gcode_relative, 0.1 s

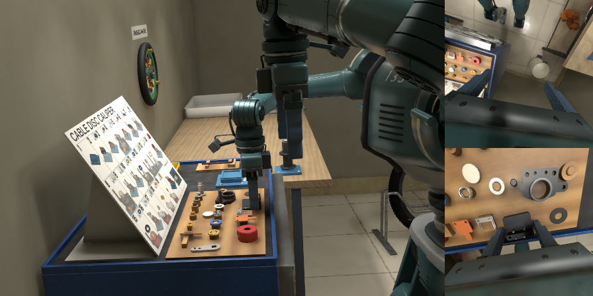R 371 -197 26, 0 0 -100, -3 -100 0, 60. L 326 183 263, 0 0 -100, 0 100 0, 110. Base. Camera 419 953 466, 1 -97 -26, -100 1 -8

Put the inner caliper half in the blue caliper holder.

T1 G91 G1 X0.0 Y-0.2 Z-0.5 A-0.4 B0.4 C0.0 S20.2
